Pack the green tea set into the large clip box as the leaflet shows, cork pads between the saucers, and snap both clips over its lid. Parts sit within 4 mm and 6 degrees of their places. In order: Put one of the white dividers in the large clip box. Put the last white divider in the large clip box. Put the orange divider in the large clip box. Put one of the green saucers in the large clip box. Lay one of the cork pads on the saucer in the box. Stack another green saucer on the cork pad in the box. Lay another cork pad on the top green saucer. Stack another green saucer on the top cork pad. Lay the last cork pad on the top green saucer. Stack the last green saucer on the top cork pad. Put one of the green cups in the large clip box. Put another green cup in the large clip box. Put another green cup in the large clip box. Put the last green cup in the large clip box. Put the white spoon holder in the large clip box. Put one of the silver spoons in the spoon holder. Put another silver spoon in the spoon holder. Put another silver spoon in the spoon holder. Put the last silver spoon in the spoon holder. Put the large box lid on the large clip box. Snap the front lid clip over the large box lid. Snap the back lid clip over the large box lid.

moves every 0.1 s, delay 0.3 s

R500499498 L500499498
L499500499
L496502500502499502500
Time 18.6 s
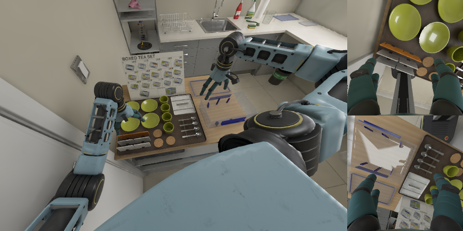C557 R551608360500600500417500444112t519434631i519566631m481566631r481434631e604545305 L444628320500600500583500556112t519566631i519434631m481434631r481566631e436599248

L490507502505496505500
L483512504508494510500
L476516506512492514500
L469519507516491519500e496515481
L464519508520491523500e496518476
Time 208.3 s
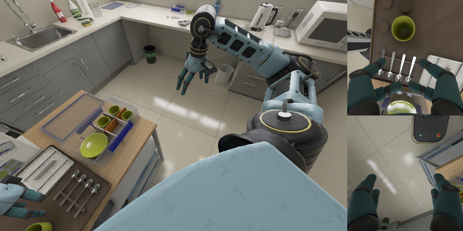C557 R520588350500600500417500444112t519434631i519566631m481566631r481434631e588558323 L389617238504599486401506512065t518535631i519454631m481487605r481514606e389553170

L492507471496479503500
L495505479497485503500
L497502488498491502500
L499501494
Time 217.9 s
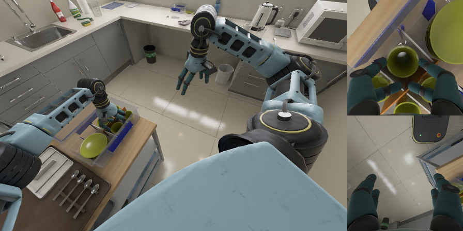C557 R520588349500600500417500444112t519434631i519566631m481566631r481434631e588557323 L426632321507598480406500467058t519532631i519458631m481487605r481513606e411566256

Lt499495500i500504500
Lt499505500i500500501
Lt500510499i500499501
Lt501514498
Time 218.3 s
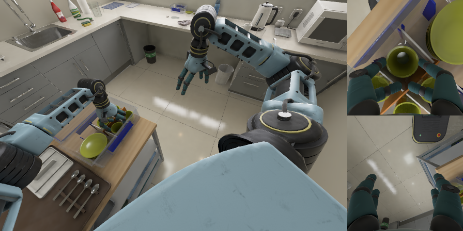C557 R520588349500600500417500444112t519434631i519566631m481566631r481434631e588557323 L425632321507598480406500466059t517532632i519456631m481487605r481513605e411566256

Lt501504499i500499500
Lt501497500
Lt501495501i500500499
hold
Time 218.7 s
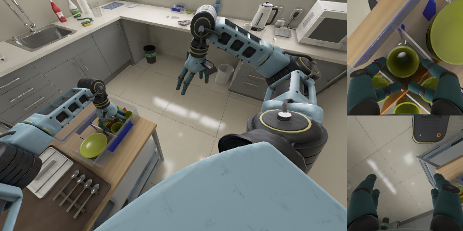C557 R520588349500600500417500444112t519434631i519566631m481566631r481434631e588557323 L426632321507598480406500466070t518541631i519455632m481487605r481513606e411566256

hold
hold
hold
L500493498
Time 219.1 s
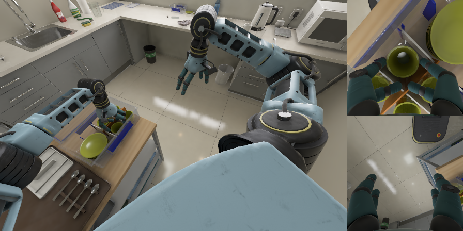C557 R520588349500600500417500444112t519434631i519566631m481566631r481434631e588557323 L425632321507598480406500466065t519537632i519456631m481487605r481513605e411566256

L500484498
L500471498
L500460498i500499500
L500453498
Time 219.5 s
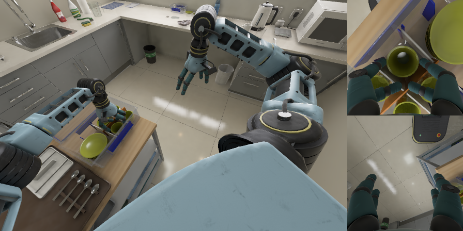C557 R520588349500600500417500444112t519434631i519566631m481566631r481434631e588557323 L426631320507598480406500466065t519536632i519455631m481487605r481513606e410565256

L500453498
L500459498
L500469498
L500481498
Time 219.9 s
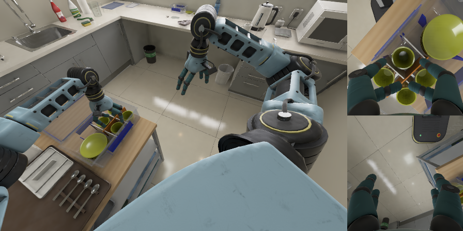C557 R520588349500600500417500444112t519434631i519566631m481566631r481434631e588557323 L426616321507598481406500466065t519536632i519455631m481487605r481514606e408559255

hold
hold
hold
hold
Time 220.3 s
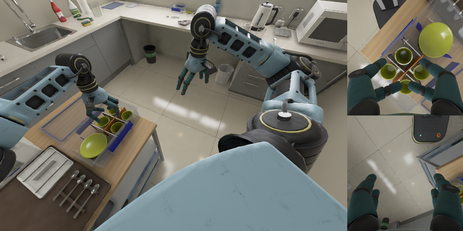C557 R520588349500600500417500444112t519434631i519566631m481566631r481434631e588557323 L426609320507598480406500466065t519536632i519455631m481487605r481514606e408556256

Lt500501500i500498500m500498503r500502503
Lt500509501i500493501m500488515r500512515
Lt500519501i500486501m500469525r500531524
Lt500525500i500483501m500457522r500542521
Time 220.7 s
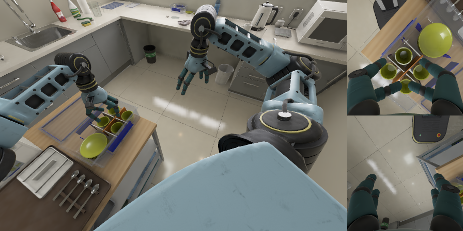C557 R520588349500600500417500444112t519434631i519566631m481566631r481434631e588557323 L426608320507598480406500466066t519537632i519455631m481486606r481514607e408555256

Lt500520498i500486499m500463512r500536511
Li500492499m500477502r500524502
Lm500487499r500513499
Lr500507499
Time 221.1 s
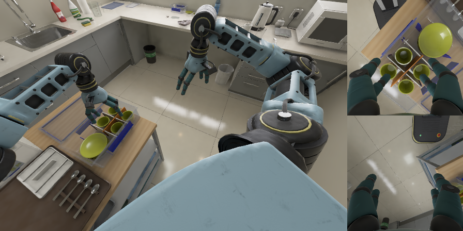C557 R520588349500600500417500444112t519434631i519566631m481566631r481434631e588557323 L426608320507598480406500466108t519562632i519437632m481447632r481553632e408555256

hold
L496499496501501500500t500488500i500512500m500511500r500489500
L489500491502504500500
L478500482503507499500t500489499i500511499m500510499r500489499
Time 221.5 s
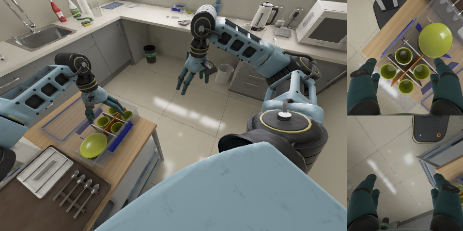C557 R520588349500600500417500444112t519434631i519566631m481566631r481434631e588557323 L426608320507598480406500466112t519566631i519434631m481434631r481566631e408555256

L466501472503511499500t500489499i500510499m500509499r500490499
L454501463504515499500t500488500i500511500m500510500r500489500
L445502456505518499500t500487500i500512500m500511500r500488500
L440502452506520498500t500487500i500512500m500511500r500488500
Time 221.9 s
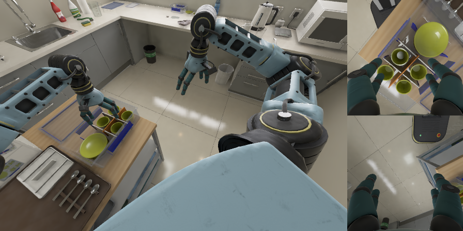C557 R520588349500600500417500444112t519434631i519566631m481566631r481434631e588557322 L419609316506598483404501473086t519550631i519448631m481448631r481552631e401556250

L437502450505520499500t500488500i500512500m500511500r500489500
L436502449505521499500t500488500i500512500m500511500r500488500
L436502450505521500500t500488500i500512500m500511500r500488500
L437502450505521500500t500488500i500512500m500512500r500488500
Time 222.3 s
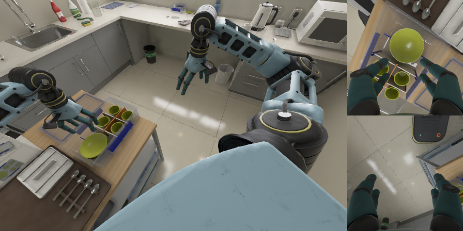C557 R521588349500600500417500444112t519434631i519566631m481566631r481434631e588557323 L401609301504599489400504495056t519534631i519462631m481460631r481538631e388556231

L437501450505521501500t500495500i500512500m500512500r500488500
L437503450505521501500t500495500i500511500m500513500r500492500
L438505450505521501500i500505500m500506500r500494500
L447514457504518502500t500499500i500501500m500503500r500498500
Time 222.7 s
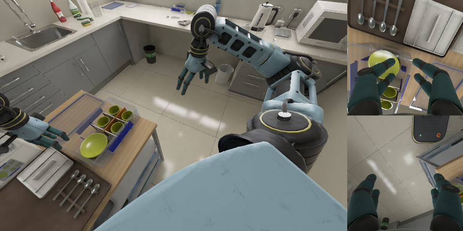C557 R521588349500600500417500444112t519434631i519566631m481566631r481434631e588557323 L379610285502600494402503520028t519520631i519476631m481474632r481524631e382556211

L462530469503513502500t500495498i500508497m500508497r500491497
L479539482t500499500i500501500m500502500r500498500
L491537492t500496499i500507498m500508498r500493498
L497526497t500493498i500511496m500512496r500488496
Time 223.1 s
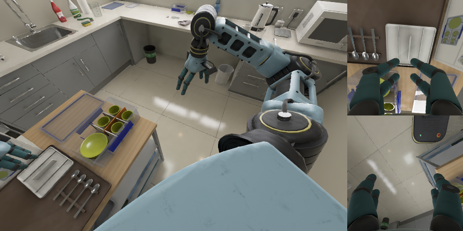C557 R521588349500600500417500444112t519434631i519566631m481566631r481434631e588557323 L361615270501600500409501541019t519517631i519482631m481482631r481518631e382556197

L500514499t500501501i500498501m500498501r500502501
hold
hold
hold
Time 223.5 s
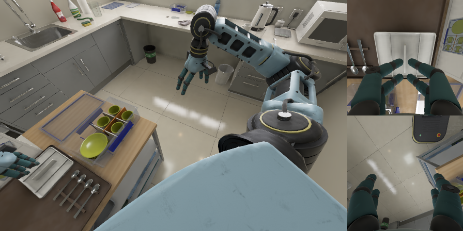C557 R521588349500600500417500444112t519434631i519566631m481566631r481434631e588557323 L358625268500600500410500543006t519512629i519490628m481490629r481510629e382559196

Lm500499500
hold
L501499500
L502499500
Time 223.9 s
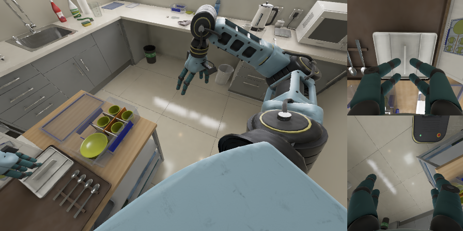C557 R521588349500600500417500444112t519434631i519566631m481566631r481434631e588557323 L358626268500600500410500543017t519517631i519483631m481483631r481517631e382559196

hold
L501499500
hold
hold
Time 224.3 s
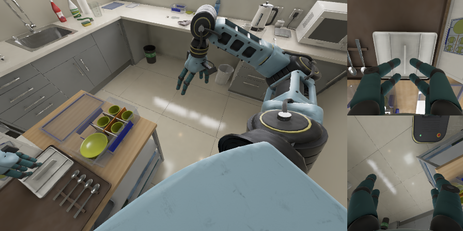C557 R521588349500600500417500444112t519434631i519566631m481566631r481434631e588557323 L359626268500600500410500543017t519517631i519483631m481483631r481517631e382559196

L501507499
L501516499
L501526499
L501531499
